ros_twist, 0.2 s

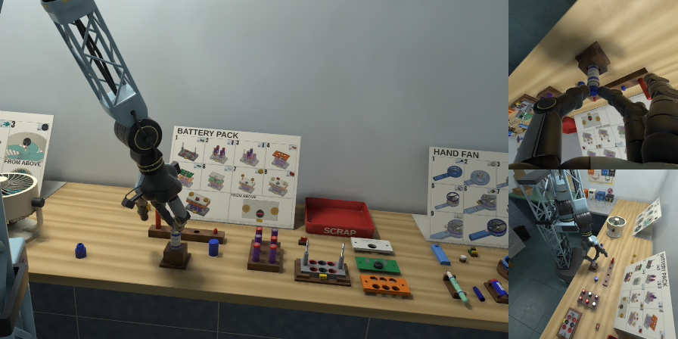R 310 -436 123, 21 -30 -93, 86 51 3, 11, tips 0 -18 176, 30 95 176, 0 17 178, -30 94 176. Camera -703 -319 654, 89 -29 -35, -28 -96 6

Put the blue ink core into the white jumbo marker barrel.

twist: {linear: {x: 0.000, y: 0.000, z: 0.000}, angular: {x: 0.00, y: 0.00, z: 0.04}}
gripper: {position: 0.012}
thumb: {thumb_x: 0.000, thumb_y: -0.010, thumb_z: 0.000}
index: {index_x: 0.000, index_y: 0.000, index_z: 0.000}
middle: {middle_x: 0.000, middle_y: 0.011, middle_z: 0.000}
ring: {ring_x: 0.000, ring_y: 0.000, ring_z: 0.000}
